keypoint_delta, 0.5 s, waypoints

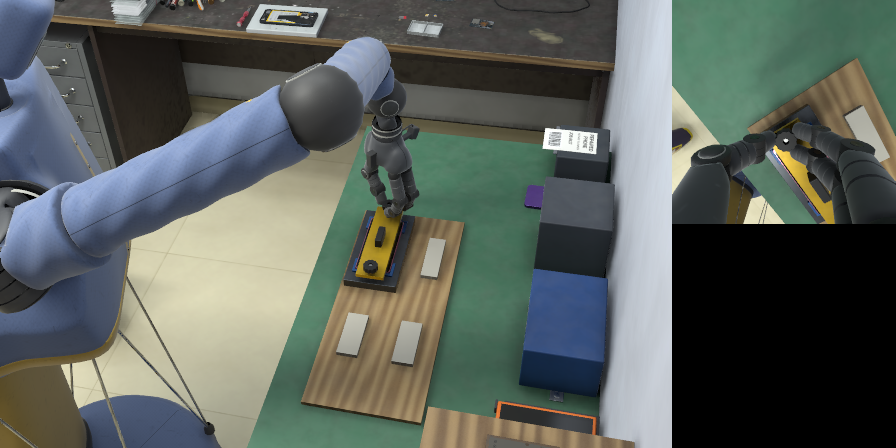R 42 1249 1426, 0 100 1, 63 1 -77, 18, tips 0 -21 176, 15 20 177, -15 19 177. Camera 2140, -4 68 74, 100 5 0

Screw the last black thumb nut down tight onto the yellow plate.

R502501500534501493472501509t500510497i500493498m500493498
